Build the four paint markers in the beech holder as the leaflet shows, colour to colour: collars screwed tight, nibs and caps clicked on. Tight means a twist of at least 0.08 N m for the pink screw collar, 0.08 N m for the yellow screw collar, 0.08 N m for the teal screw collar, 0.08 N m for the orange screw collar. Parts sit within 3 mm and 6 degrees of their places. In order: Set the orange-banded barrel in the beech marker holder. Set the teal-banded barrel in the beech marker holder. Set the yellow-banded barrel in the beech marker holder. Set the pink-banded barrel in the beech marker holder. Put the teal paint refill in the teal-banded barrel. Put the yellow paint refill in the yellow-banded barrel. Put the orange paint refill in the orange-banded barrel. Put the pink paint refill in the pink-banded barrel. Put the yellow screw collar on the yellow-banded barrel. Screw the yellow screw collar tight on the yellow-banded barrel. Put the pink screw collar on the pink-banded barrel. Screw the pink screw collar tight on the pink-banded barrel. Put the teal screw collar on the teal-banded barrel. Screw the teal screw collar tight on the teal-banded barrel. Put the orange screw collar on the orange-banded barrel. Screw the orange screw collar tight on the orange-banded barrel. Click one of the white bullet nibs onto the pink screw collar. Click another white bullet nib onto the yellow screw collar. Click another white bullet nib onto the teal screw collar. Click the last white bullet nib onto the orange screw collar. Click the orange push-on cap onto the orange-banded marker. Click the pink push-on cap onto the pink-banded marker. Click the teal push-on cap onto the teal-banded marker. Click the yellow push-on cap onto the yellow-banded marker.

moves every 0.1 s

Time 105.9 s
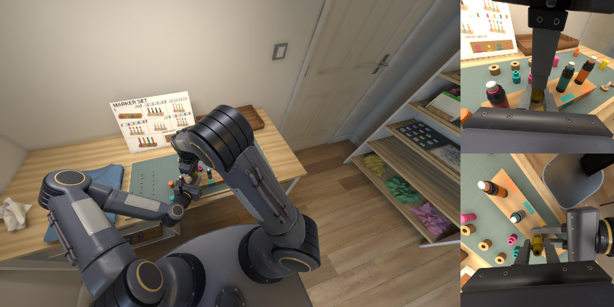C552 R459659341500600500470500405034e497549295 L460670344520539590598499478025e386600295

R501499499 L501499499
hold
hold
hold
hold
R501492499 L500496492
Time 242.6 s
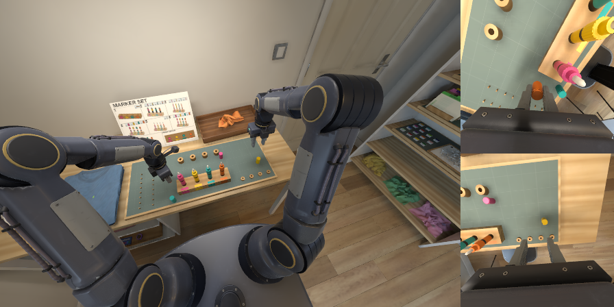C552 R534640370500600500596500528040e547539305 L427664337499600500563500422021e415548282

L519443503496493503500
L523443504496492503500
L528445505495491503500
L532448506495491503500
L538451507496491503500
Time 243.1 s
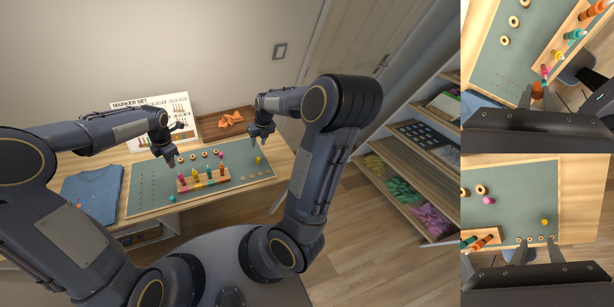C552 R534640371500600500596500528040e547539306 L440632340495599492574498433021e424541276

L542455508496491503500
L546460509495490503500
L549467510495491504500
L554475512496491504500
L556486512496491503500
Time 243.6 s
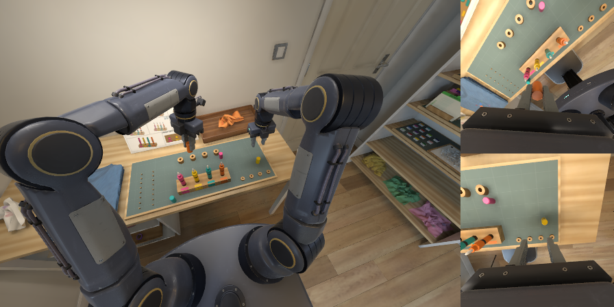C552 R534640371500600500596500528040e546539305 L464613345490598483584499446021e438543284

L556502512496491503500
L552517511496491503500
L542534509497493502500
L532546506498494501500
L518547503
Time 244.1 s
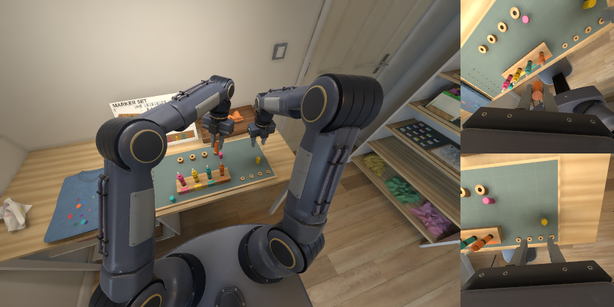C552 R534640371500600500596500528040e546539305 L488624351489596475591500458021e456555298

L509541501500498500500
R499499498 L503530500
L501522499
L500510499
L499503498
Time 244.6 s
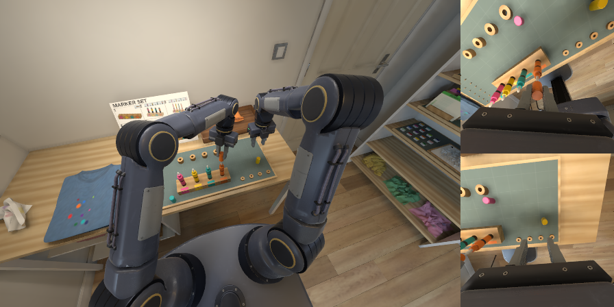C552 R534640370500600500596500528040e546539305 L491638351489596475592500460021e458559302

hold
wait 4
L500507499
L500514499
L500517500
L500514500
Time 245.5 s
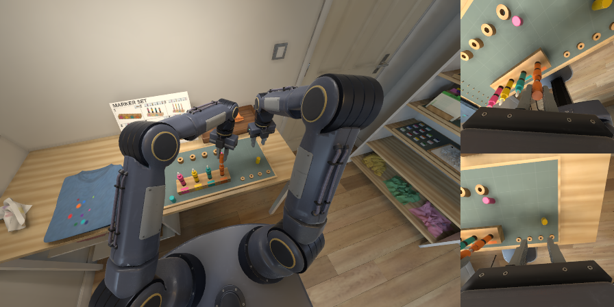C552 R534640370500600500596500528040e546539305 L491643351489596475592500460021e458561303

L500510500
L499506499
hold
L498500497
L498499495
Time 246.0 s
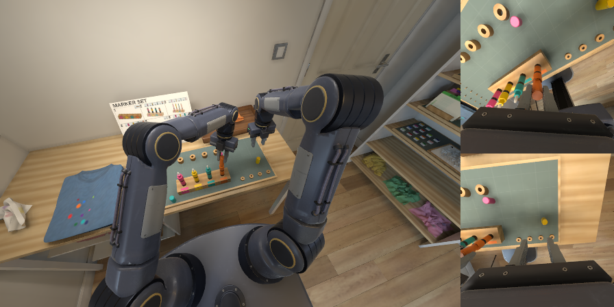C552 R534640370500600500596500528040e546539305 L491646351489596475592500460021e459562304

L498500495
L498500495505500498500
L498500496510500496500
L498500495517500493500
L498502496519500492500
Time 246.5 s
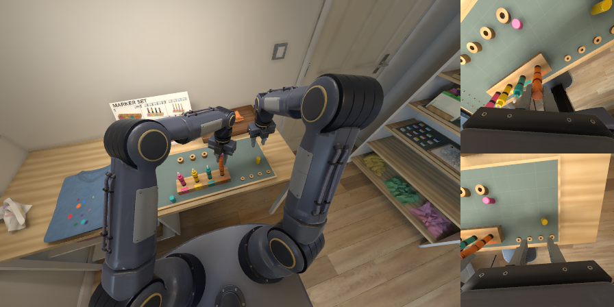C552 R534640370500600500596500528040e546539305 L490647350494599487592500460021e454555298

L499502498514500494500
L500502501
hold
hold
hold
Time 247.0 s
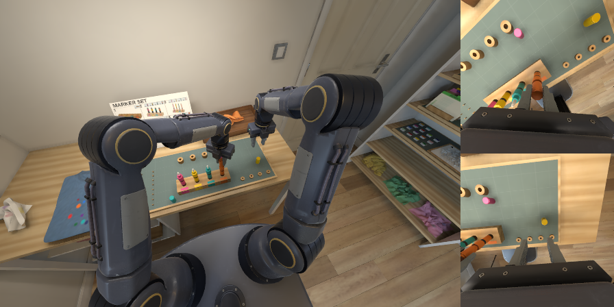C552 R534640370500600500596500528040e546539305 L490648350499600500592500460021e451551294

hold
hold
L499502499
L499505499
L499507499
L500507499
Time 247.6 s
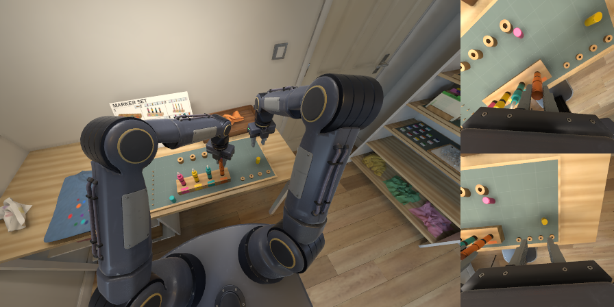C552 R534640370500600500596500528040e546539305 L490650350499600500592500460021e452551295

L500507498
L499509498
hold
L498509498
hold
L499508497
L499507497
L499504497
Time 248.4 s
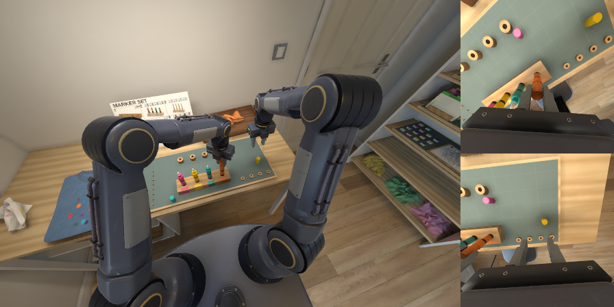C552 R534640371500600500596500528040e546539306 L491650351500600500592500460021e452551295

L499500497500500500521
L499499497
hold
hold
hold
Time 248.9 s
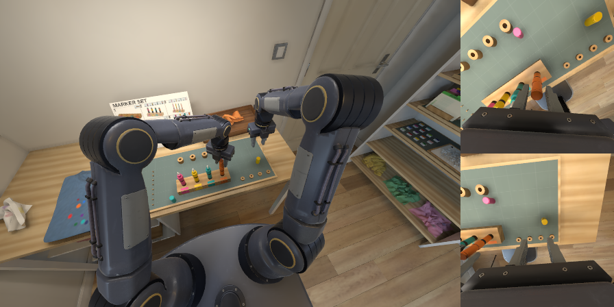C552 R534640370500600500596500528040e546539305 L490650350500600500592500460034e452551294

hold
hold
hold
L499491499
L499482500
L499472502
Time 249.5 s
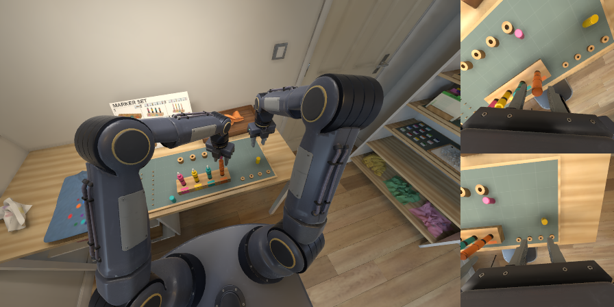C552 R534640370500600500596500528040e546539305 L490645350500600500592500460042e451550293

L499471505500499500500
L498483516500494500500
L497501528500488500500
L495521539500479500500
L495533545500471500500
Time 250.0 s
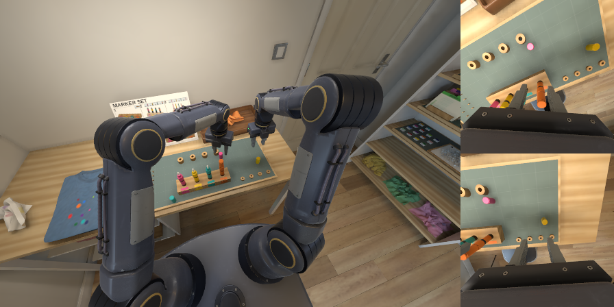C552 R534640371500600500596500528040e546539305 L489645363500600500598500481042e453554298

L495542546500467500500
L495545543501467499500
L495544535501474499500
L496539527501481500500
L498529516501490500500
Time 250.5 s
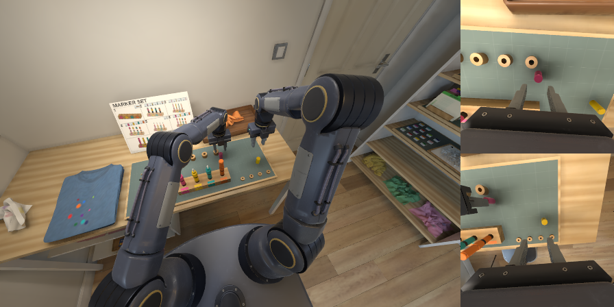C552 R534640370500600500596500528040e546539305 L487665381500600499597500525042e461578313

L499519507
L499509501
L499503499501500500500
hold
hold
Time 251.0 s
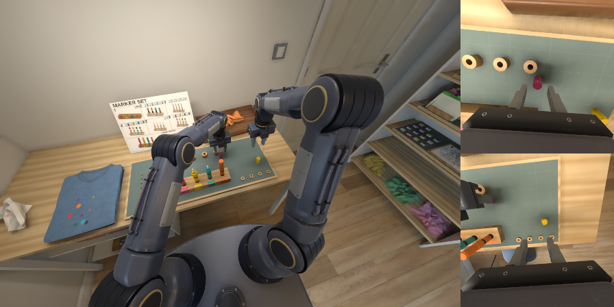C552 R534640370500600500596500528040e546539305 L487670383500600500596500528042e462583315

L500505499
L500512500
L499518499
L499519499
L500516499
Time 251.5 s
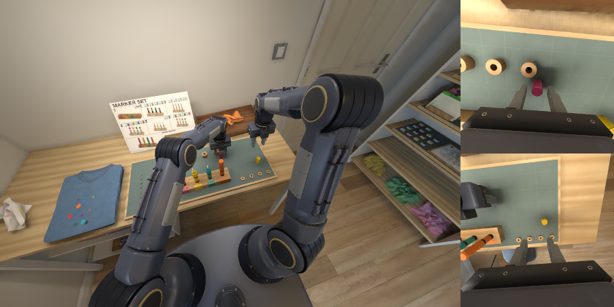C552 R534640370500600500596500528040e546539305 L487677384500600500596500528042e462586316

L500510499500500500474
L499505498
hold
L499500499
hold
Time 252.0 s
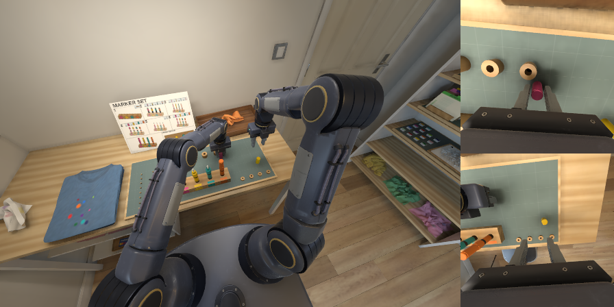C552 R534640370500600500596500528040e546539305 L487680384500600500596500528029e463588316

L500499499
hold
hold
L499499498501500500494
hold
L500499499500500500500
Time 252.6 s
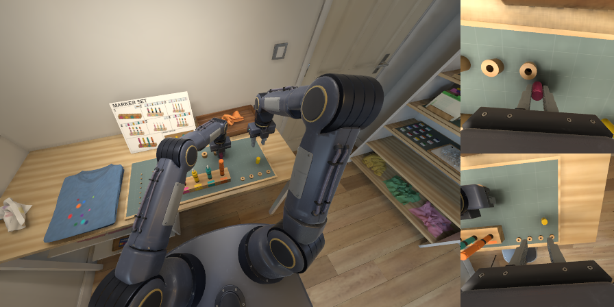C552 R534640370500600500596500528040e546539305 L487680384500600501596500528021e462588316

hold
hold
L499491498
L497482496
L489471489499500499500
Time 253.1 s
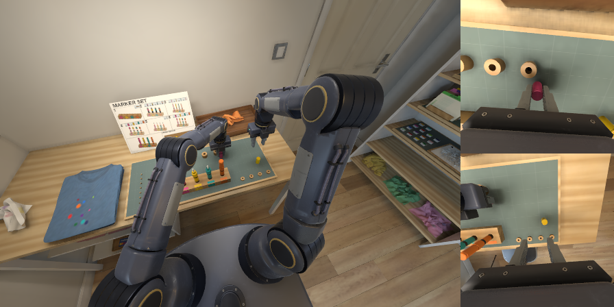C552 R534640370500600500596500528040e546539305 L487678383500600500596500528021e462586315

L480465479497500499500
L470460470495500498500
L466461463493500498500
L463464460491500498500
L463465459490500498500
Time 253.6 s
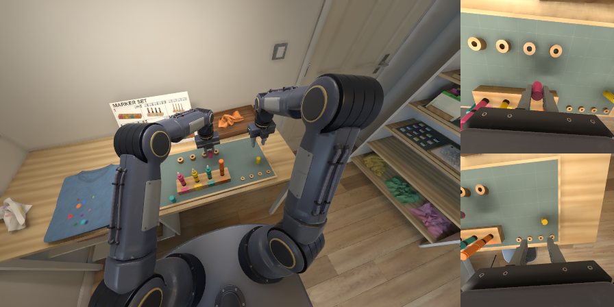C552 R534640370500600500596500528040e546539305 L473658369503600491596500528021e449564307

L462466459491500498500
L460467457491500497500
L459470457491500497500
L460472458491500498500
L464477462493500499500
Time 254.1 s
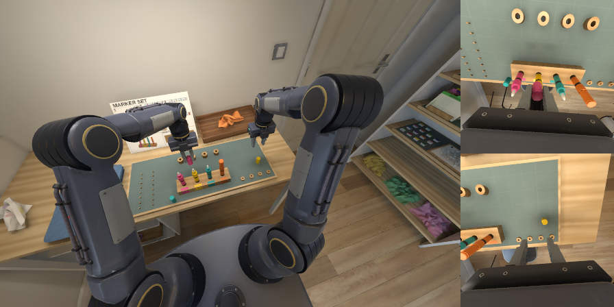C552 R534640370500600500596500528040e547539305 L452642348507597477596499528021e434550292

L469484468
L478493477498500500500
L487500486
L494502493
hold
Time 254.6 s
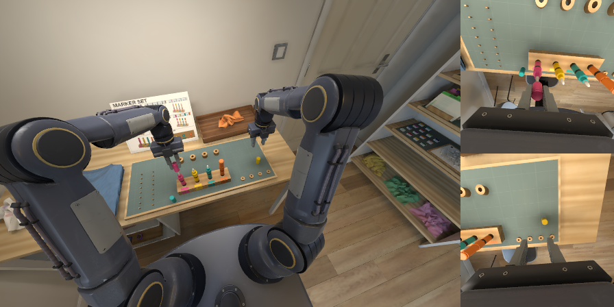C552 R534640370500600500596500528040e547539305 L442639338508596473596500528021e428545285

hold
hold
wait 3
L500507499
L500514500
L499517501
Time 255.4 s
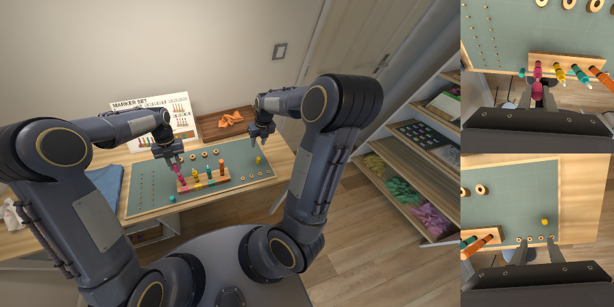C552 R534640370500600500596500528040e547539305 L442641338508596473596500528021e428546286

L499515501
L499510500
L500506499
L500502498
L500501497
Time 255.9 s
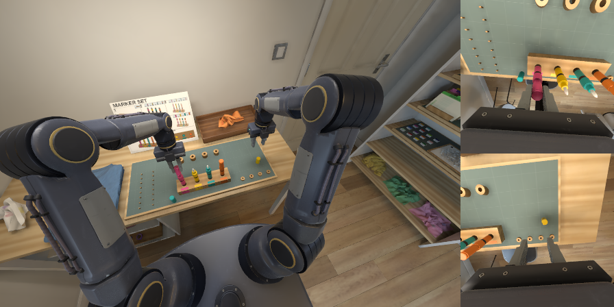C552 R534640370500600500596500528040e547539305 L442646338508596473596500528021e428548288

L501500496
L501500495501500500500
L501500495506500501500
L501500495511500503500
L501501496517500505500
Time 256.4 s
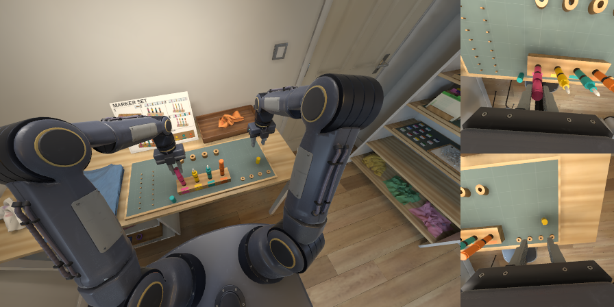C552 R534640370500600500596500528040e547539305 L443647337507597478596499528021e428545284

L501501497520500506500
L500502499514500504500
L500502500
L499502501501500500500
hold
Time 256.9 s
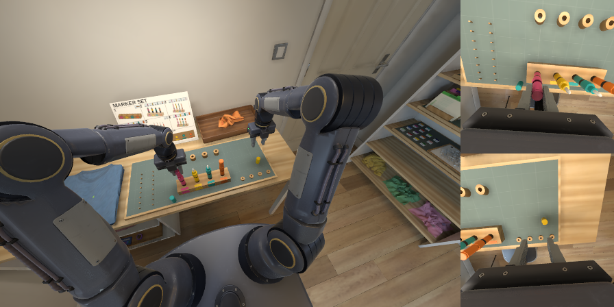C552 R534640371500600500596500528040e546539306 L443648336500600500596500528021e429540277

hold
hold
hold
hold
L500502499
L500505499
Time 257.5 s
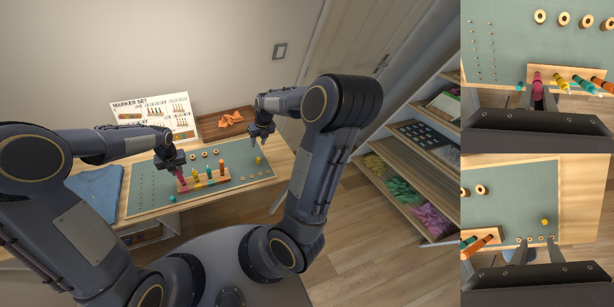C552 R534640370500600500596500528040e547539305 L443649336501600500596499528021e429540277

L500506499
L500506499
L500507499
L500509498
hold
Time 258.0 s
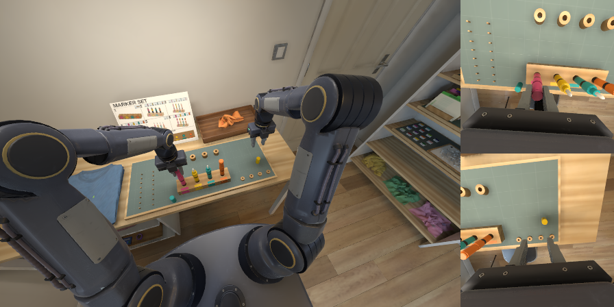C552 R534640371500600500596500528040e546539306 L443650337500600500596499528021e429541279

hold
L500504498
L500500498500500500521
L500499498
hold
hold
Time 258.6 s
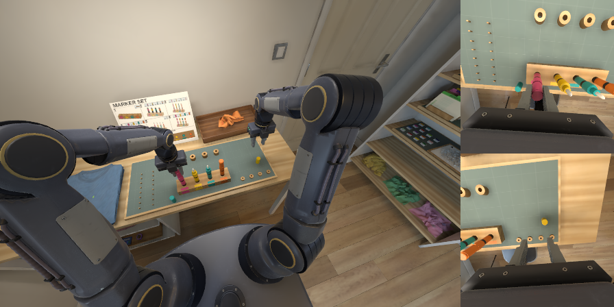C552 R534640371500600500596500528040e547539305 L443650336500600500596500528024e429540278

hold
hold
hold
hold
L500492499
L500483499
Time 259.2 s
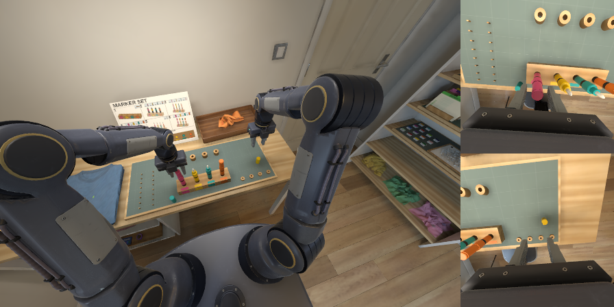C552 R534640370500600500596500528040e547539305 L443649336500600500596500528042e429540277

L500473499
L499467498
L496465493
L493471488
L489490481
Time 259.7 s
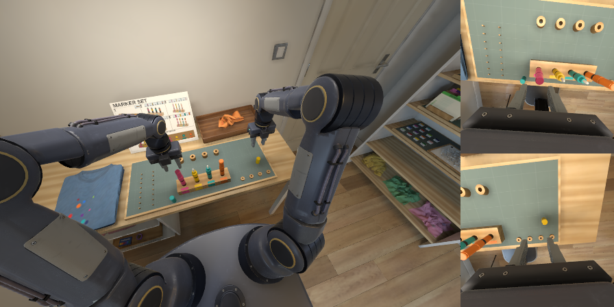C552 R534640370500600500596500528040e546539305 L442635335500600501596499528042e427536267

L487510477
L485530474
L485543474
L486551477
L489553481
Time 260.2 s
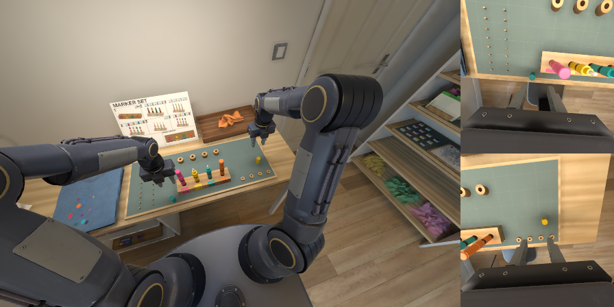C552 R534640371500600500596500528040e547539306 L434650322500600500596499528042e424537266

L492550486
L495540491
L498529495
L499518497
L500509499
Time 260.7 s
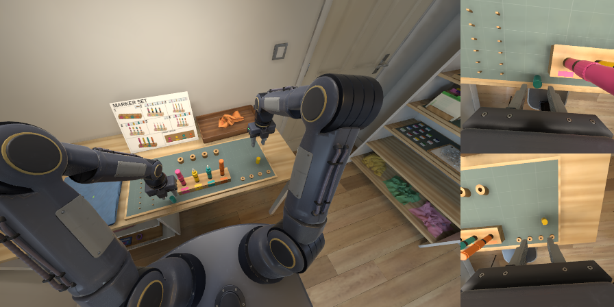C552 R534640370500600500596500528040e547539305 L432669318500600500596500528042e424543279

hold
hold
hold
L500505500
L501512500
L501518500
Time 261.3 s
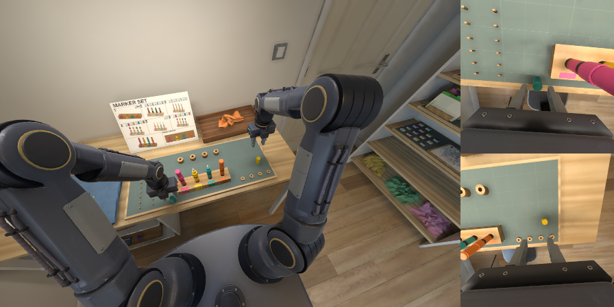C552 R534640371500600500596500528040e547539306 L432672318500600500596500528042e425544282

L500519500
L500516499500500501500
L500510499500500501474
L500505499500500500500
hold
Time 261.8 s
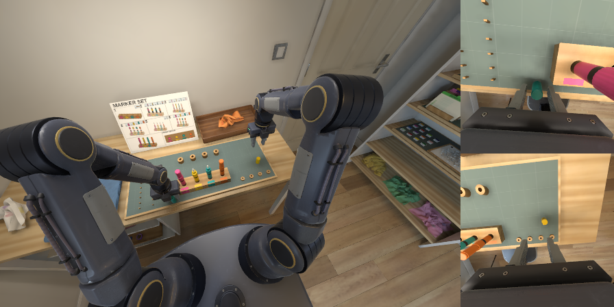C552 R534640370500600500596500528040e546539305 L432679318500600500596500528041e426548288

L500500499
hold
hold
L500500499
L500500499500500500494
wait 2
L500492499
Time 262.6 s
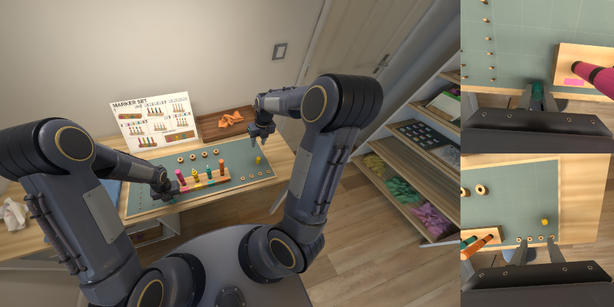C552 R534640371500600500596500528040e547539305 L432679318500600500596500528021e426549289

L501482499
L504466501499500500500
L508454504498500499500
L514447508496500499500
L520446512494500498500
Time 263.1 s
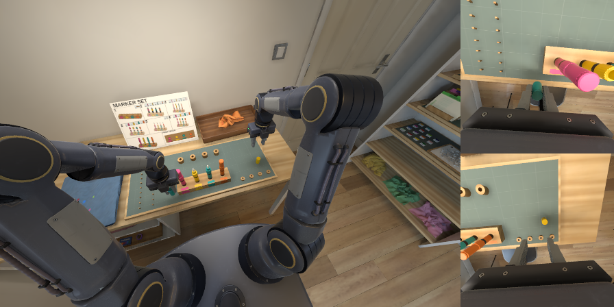C552 R534640371500600500596500528040e547539306 L436659321501600496596500528021e425540276

L526447516492500498500
L530449520492500498500
L535452522492500498500
L538458524492500497500
L542463527493500497500
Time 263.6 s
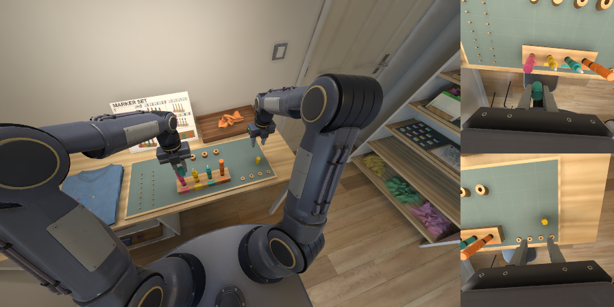C552 R534640371500600500596500528040e546539306 L451636331504599484596500528021e430539275

L543471528493500497500
L545483529493500498500
L541497528495500498500
L533514522497500499500
L521525513
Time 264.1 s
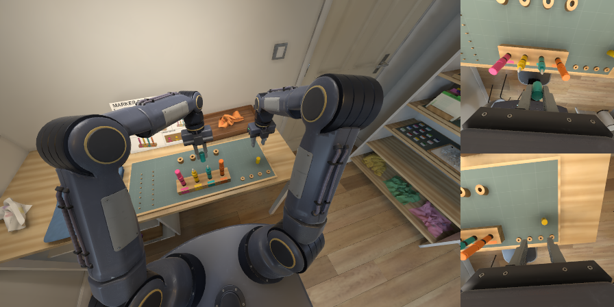C552 R534640370500600500596500528040e546539305 L472632345507596473596500528021e442547290

L509525505
L503518501500500499500
L500509500
hold
hold
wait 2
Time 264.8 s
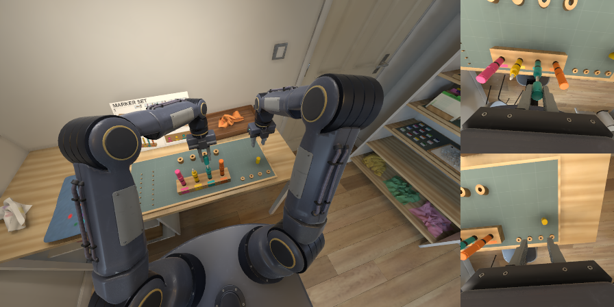C552 R534640370500600500596500528040e546539305 L474638347508596473596500528021e444551295

hold
hold
L500507499
L500515499
L499517500
L499515501
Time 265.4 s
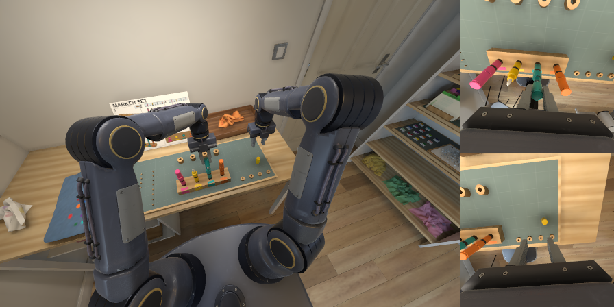C552 R534640370500600500596500528040e546539305 L474644347508596473596500528021e444553297

L499510500
L499506499
L500503498
L500501496
L501499495
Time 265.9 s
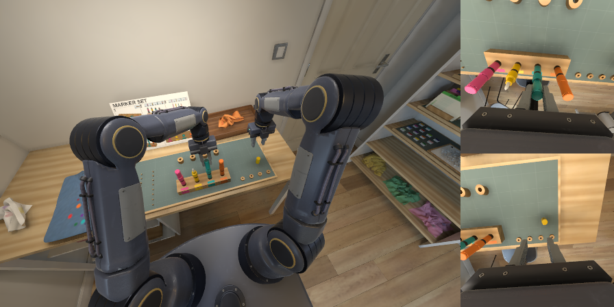C552 R534640370500600500596500528040e546539305 L474647347508596473596500528021e444554298

L501499495501500500500
L501500495505500501500
L500501496511500503500
L500501496517500505500
L501501496520500506500
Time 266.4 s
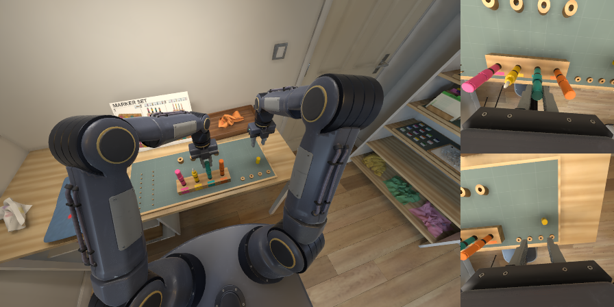C552 R534640370500600500596500528040e546539305 L475647345503599490596500528021e445548291

L500501498514500504500
L500502500506500502500
hold
L499500500
L499499499
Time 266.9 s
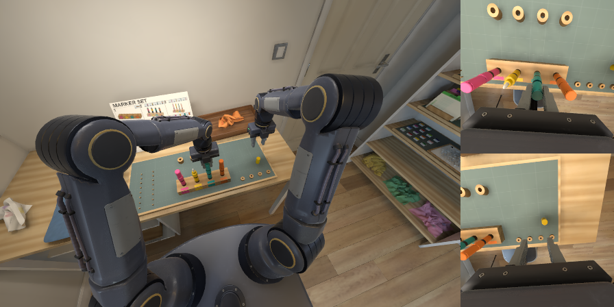C552 R534640370500600500596500528040e546539305 L475648345500600499596500528021e447545287

hold
hold
L500502499
L500505499
L499507499
L499506499
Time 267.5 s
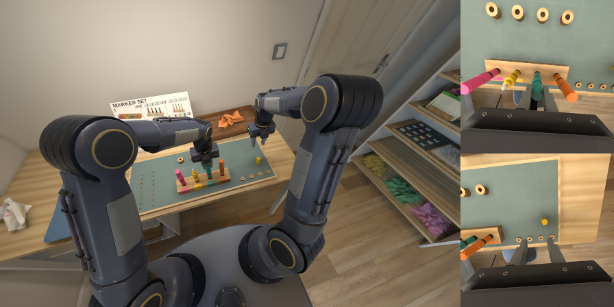C552 R534640370500600500596500528040e546539305 L475650346500600499596500528021e447545288

L499507498
L500509498
L499510498
hold
hold
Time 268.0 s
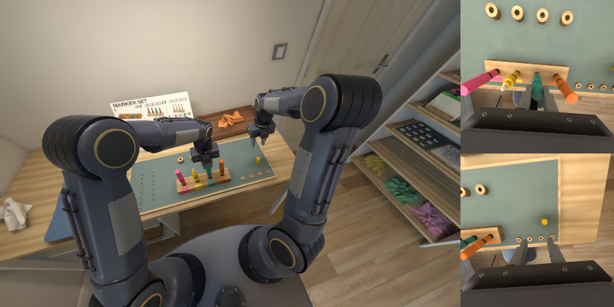C552 R534640371500600500596500528040e546539306 L475650346500600500596500528021e447546289

L499504498
L499501497500500500521
L500500498
L500500498
hold
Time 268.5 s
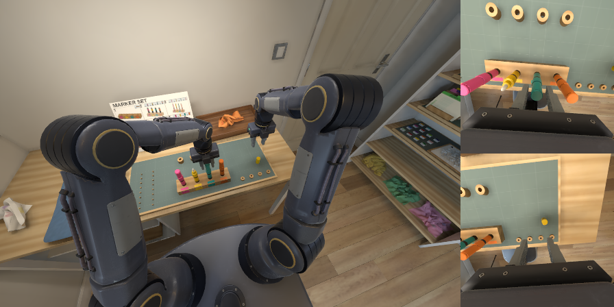C552 R534640371500600500596500528040e546539305 L475650346500600500596500528035e447545288

hold
hold
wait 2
R501507500500500500503 L499491499
R504518502 L499481498500500500497
R508534505 L495473498
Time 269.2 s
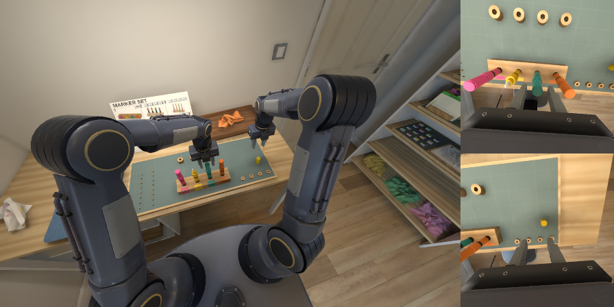C552 R535644371500600499596500528040e546540308 L475647346500600500596500528042e447544286

R511546507 L489471497
R511550507 L473477494
R510544506 L458487490
R506532503501500500500 L444495487
R503520501 L438499486
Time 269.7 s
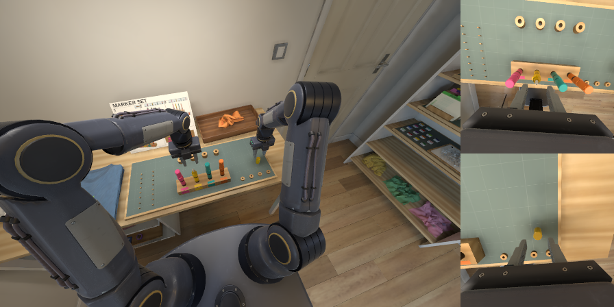C552 R540666374500600499596500528043e544550321 L458637342500600500596500528039e437539277

R500508500 L435501486
R500502499 L434503485
L435504486
L435505486
L435505486
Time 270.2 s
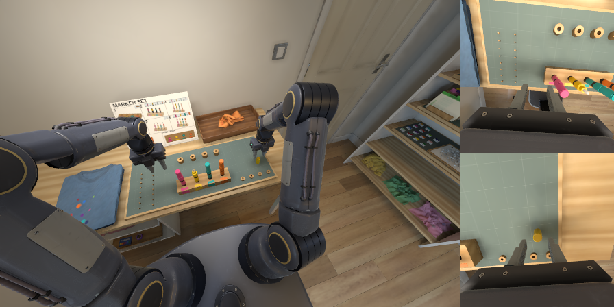C552 R540668375500600500596500528043e544551322 L421639335501600500596500528039e423538269

L436506486
L443505488
L452504489
L466502492
L479500495
